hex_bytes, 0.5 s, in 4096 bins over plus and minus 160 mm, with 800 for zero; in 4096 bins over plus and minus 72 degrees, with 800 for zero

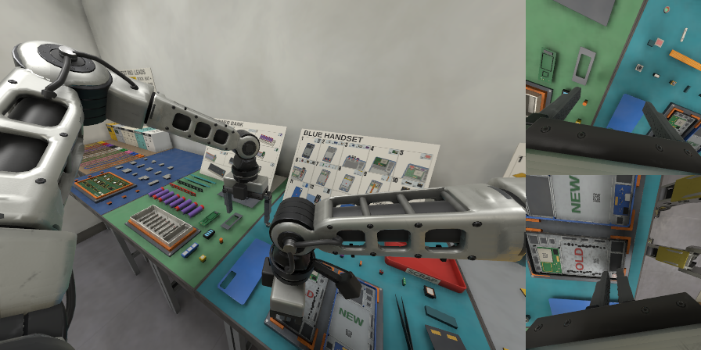R 45 380 184, 0 100 0, -23 0 -97, 13. L -45 335 407, 0 100 0, 93 0 -36, 110. Base. Camera 420, 0 46 89, 100 0 0

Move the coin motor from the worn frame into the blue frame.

82F7D8885800800800E11800800800800800800000800800800
